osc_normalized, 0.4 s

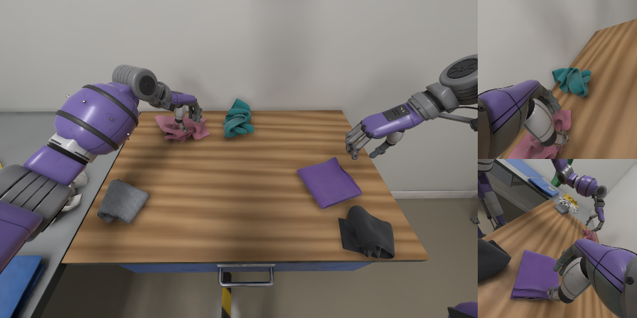R 497 -330 929, 0 0 -100, 4 100 0, 32, tips 15 23 124, 21 70 125, 4 70 125, -12 71 121. L 656 157 899, 3 -3 -100, -86 50 -4, 44, tips 15 -18 124, 21 -76 125, 4 -76 126, -12 -77 122. Base. Head 0 50. Camera 166 0 1302, 64 0 -77, 0 -100 0

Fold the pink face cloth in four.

[0.000, 0.000, 0.000, 0.000, 0.000, 0.000, 0.33, 0.000, 0.000, 0.000, 0.000, 0.000, 0.000, 0.000, 0.000, 0.000, 0.000, 0.000, 0.000, 0.156, 0.010, -0.092, 0.011, 0.017, 0.141, 0.09, 0.000, 0.000, 0.000, 0.000, 0.000, 0.000, 0.000, 0.000, 0.000, 0.000, 0.000, 0.000, 0.000, 0.000, 0.000, 0.000, 0.000]
